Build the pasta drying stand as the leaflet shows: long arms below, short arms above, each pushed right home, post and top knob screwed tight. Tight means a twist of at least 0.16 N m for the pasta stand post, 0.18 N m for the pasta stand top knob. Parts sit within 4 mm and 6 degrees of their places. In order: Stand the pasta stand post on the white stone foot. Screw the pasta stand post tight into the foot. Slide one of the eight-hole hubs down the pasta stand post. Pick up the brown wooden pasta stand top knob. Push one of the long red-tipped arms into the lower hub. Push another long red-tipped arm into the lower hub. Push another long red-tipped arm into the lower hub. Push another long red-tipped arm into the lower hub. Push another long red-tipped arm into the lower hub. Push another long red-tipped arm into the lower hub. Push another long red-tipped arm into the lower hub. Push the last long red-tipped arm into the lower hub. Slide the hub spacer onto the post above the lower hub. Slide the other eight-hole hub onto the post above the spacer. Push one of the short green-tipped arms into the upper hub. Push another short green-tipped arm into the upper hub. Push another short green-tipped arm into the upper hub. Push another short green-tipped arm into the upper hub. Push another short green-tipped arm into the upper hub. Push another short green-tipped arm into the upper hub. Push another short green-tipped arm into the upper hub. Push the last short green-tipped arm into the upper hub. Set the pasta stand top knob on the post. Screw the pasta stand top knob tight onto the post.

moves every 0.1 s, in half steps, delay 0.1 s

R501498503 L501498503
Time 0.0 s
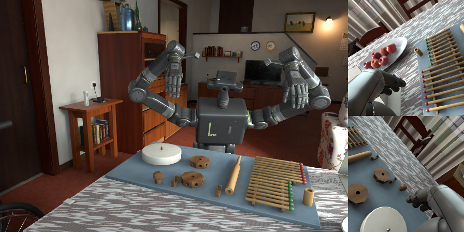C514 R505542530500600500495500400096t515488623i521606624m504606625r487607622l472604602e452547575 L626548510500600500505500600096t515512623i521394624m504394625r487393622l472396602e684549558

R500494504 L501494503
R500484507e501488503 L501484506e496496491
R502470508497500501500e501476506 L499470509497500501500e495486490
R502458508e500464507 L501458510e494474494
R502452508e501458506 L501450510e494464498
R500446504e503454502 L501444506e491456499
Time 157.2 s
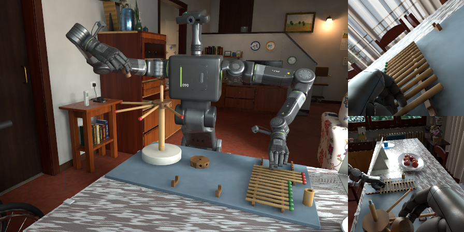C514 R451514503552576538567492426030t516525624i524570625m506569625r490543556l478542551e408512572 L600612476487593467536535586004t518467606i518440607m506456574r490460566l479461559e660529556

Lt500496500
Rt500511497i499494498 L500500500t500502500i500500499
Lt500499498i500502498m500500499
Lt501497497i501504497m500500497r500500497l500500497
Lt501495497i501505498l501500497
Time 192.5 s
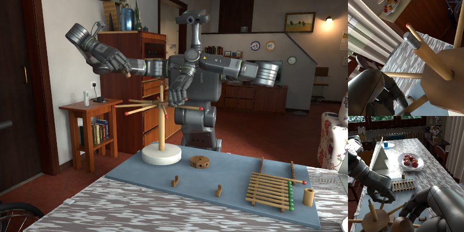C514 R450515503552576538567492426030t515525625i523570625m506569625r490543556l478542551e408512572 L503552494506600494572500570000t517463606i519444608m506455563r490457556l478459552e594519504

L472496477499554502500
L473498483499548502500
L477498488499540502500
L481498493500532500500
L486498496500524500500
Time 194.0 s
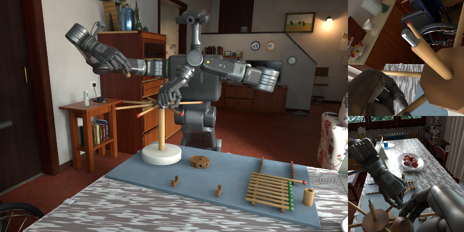C514 R450515503552576538567492426030t515525625i523570625m506569625r490543556l478542551e408512572 L496553490503600492592501540000t517463606i519444608m506455563r490457556l478459552e594522504

Lt501497499i501503498l500501501
Lt499500500i500500501l500500501
Lt500501500i500499500l500499500
Rt499512497 L502498504t500502500i499498500l500499500
Lt501503500i500498499
Li500497500
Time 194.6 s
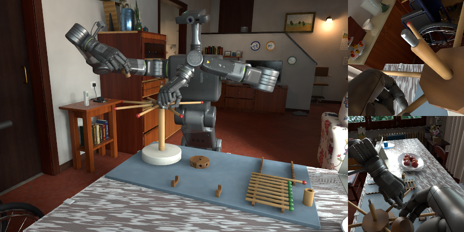C514 R450515503552576538567492426030t515525624i523570625m506569625r490543556l478542551e408512572 L496553490503600492592501540001t517465606i518442608m506455563r489457556l478459552e594522504

Lt500504501i499495500m500501504r500501504l501501502
Lt500503500m500502507l501502503
Lm500501508r500502507l501501502
Lm500500506l501502503
Lm500499504r500500504l501501503
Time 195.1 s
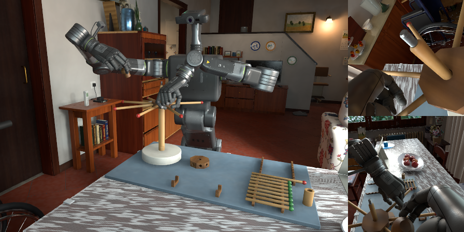C514 R450515503552576538567492426030t514525624i523570625m506570625r490543556l478542551e408512572 L496553490503600492592501540007t517469606i518437608m506457570r490459562l478461555e594522504

Rt501512497m500493497 Lm500500502r500500502
L502486501m500500502r500500502l501500502
L503466502
L520452498496500502500r500500501
L554452494492500509500r500500501l500499501
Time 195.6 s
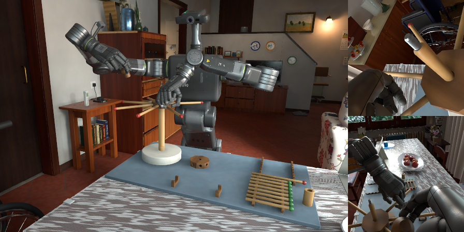C514 R450515503552576538567492426030t515525624i523570625m506569625r490543556l478542551e408512572 L496550490503600492592501540008t517469606i518436608m506457574r490460565l479462559e595520504

L589478483488500516500e606508523
L614512473486500522500
L624544465485496524500
L622560461489494521500
L615566457491490518500
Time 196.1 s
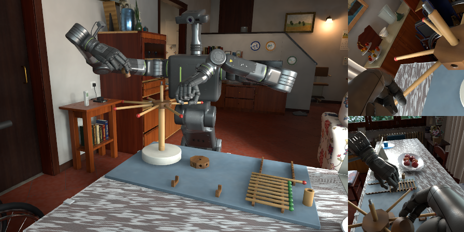C514 R451514503552576538567492426030t515525624i523570625m506569625r490543556l478542551e408512572 L522552483487597480589521540008t517469606i518436608m506457574r490460566l479461560e625528515

L610570454494486517500
L610574454496482517500
L607572454498480515500
L610576454499476513500
L606576456500474512500
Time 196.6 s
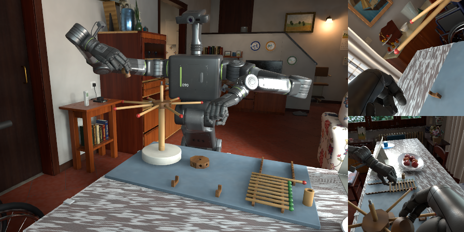C514 R450514503552576538567492426030t515525624i523570625m506569625r490543556l478542551e408512572 L545568473478594474580533550008t517469606i518436608m506457574r490460566l479461560e646533534

Rt502512497m500493498 L607576459501470510500
L606574461502466508500
L608576464503464507500
L608576469503462507500
L607576473504460505500
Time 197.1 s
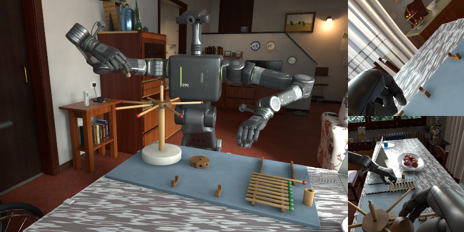C514 R450514503552576538567492426030t516525624i523570625m506569625r490543556l478542551e408512572 L571587462478593470561537570008t517469606i518436608m506457574r490460566l479461560e654534546

L606576479505458503500
L590570486504462500500e508518521
L564560493503472499500e501520513
L535540496500484500500e498518506
L514520500
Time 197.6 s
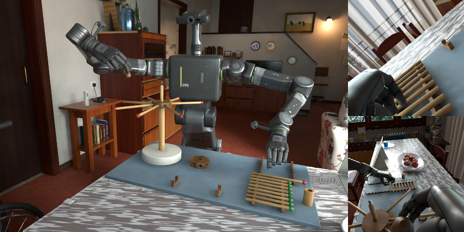C514 R451514503552576538567492426030t516525624i523570625m506569625r490543556l478542551e408512572 L593605458485593468537536586008t517469606i518436608m506457574r490460566l479461560e656538550

hold
hold
hold
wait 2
Rt500512497 L496496502
hold
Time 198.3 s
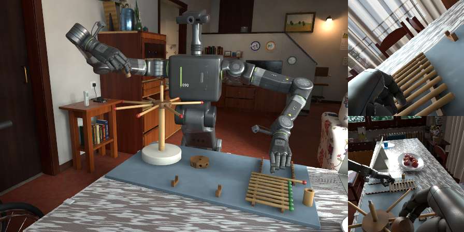C514 R451514503552576538567492426030t516525624i523570625m506569625r490543556l478542551e408512572 L594606458486593467536536586008t517469606i518436608m506457574r490460566l479461560e656539550

hold
hold
L500510504501498498500t500498500i500502500
L498524506t500498499i500503499r500500499
L498532506t500498500i500502500r500501500
L500526504t500499499i500502499r500500499
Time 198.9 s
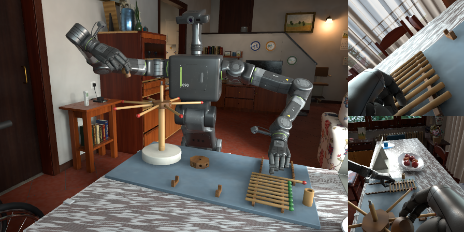C514 R450514503552576538567492426030t516525624i523570625m506569625r490543556l478542551e408512572 L593609459487594468535535587005t517468606i518438608m506457574r490460566l479461560e655542550

L501514503t500500501i500501500r500500501
hold
L501500503501500498500i500500501
L499500502
hold
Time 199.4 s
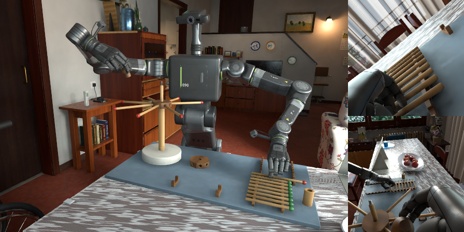C514 R450514503552576538567492426030t516525624i523570625m506569625r490543556l478542551e408512572 L593612459487594468536535587005t517467607i518439608m506457574r490460567l479461560e654543550

Li500499500
Lt500495499i500505500
hold
hold
Lt500502500i500500499r500500499
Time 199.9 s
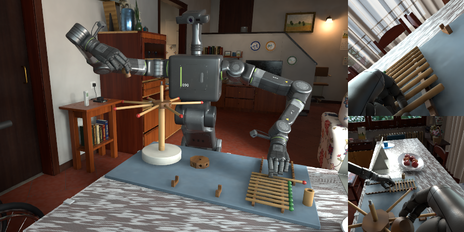C514 R450514503552576538567492426030t516525624i523570625m506569625r490543556l478542551e408512572 L593612459487594468536535587000t517464607i518443608m506457574r490460567l479461560e654543550

Lt500499498i500502498m500500499r500500498l500500499
Lt501497497i501504497m500500497r500500497l500500497
Lt501495497i501505498r500500497l501500497
Lt501495498m500500497r500500497
Lm500500497r500500497l501499498
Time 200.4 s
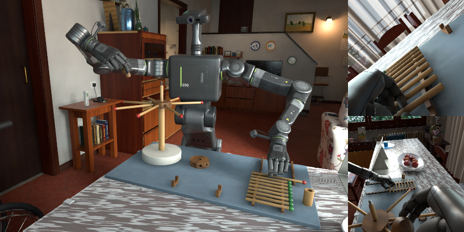C514 R450514503552576538567492426030t516525624i523570625m506569625r490543556l478542551e408512572 L593612459487594468536535587000t518464605i519444606m506457571r490460563l479461557e654543550

Lm500500497r500500497l501499498
Rt499512497m500494498 L499486502i500505498m500500497r500500497l500500498
L499464502t500495498m500500497r500499497l500500498
L486440508500502500500
L459422524504506498500i501505498m500500497r500499497l500499498
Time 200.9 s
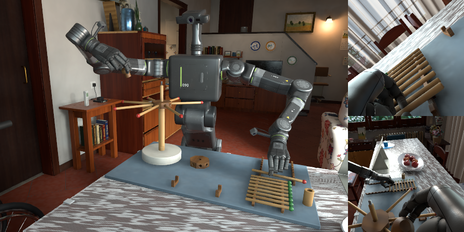C514 R451514503552576538567492426030t514525624i523570625m506570625r490543556l478542551e408512572 L592605460487594468536534587000t517464606i519444607m506457566r490459559l479460553e655539550

L429416540508508495500
L407414553509510494500
L394418558512510493500t501494498m500499499r500499499l500499499
L390420561512510493500
Rt501511498 L389422562513508491500
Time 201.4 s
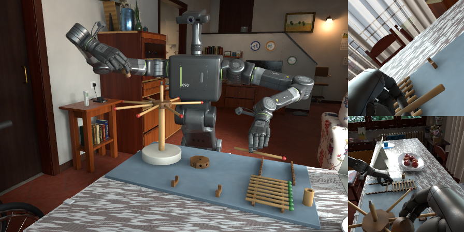C514 R450514503552576538567492426030t514525624i523570625m506570625r490543556l478542551e408512572 L569585472490597477544525586000t518464606i519444607m506456563r490458556l478458551e654537545

L388424564513506491500m500499499r499499499e445526430
L389422562513502491500e424526414
L389420560514498490500e402524400
L390420558514494490500e376516393
L389418555514490490500e354500391
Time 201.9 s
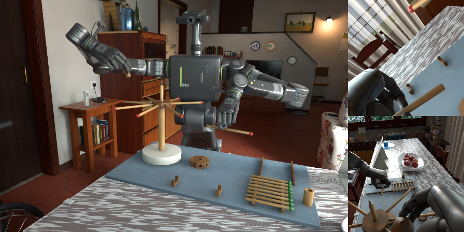C514 R450514503552576538567492426030t514525624i523570625m506570625r490543556l478542551e408512572 L544569486496599487546513588000t518464606i519444607m506455563r489457556l478458551e634543524

L389418552514486490500e337482399
L387420551515484491500e337444410
L398440544513486491500e364420435
Rt502512497 L418470536509488494500e398424459
L448492522505492496500e436454481
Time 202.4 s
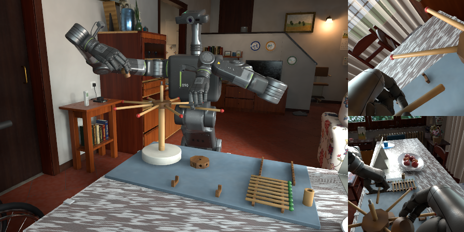C514 R450515503552576538567492426030t515525624i523570625m506570625r490543556l478542551e408512572 L519553497504600497536501593000t518464606i519444607m506455563r489457556l478458551e600530505

L479500510
hold
hold
hold
hold
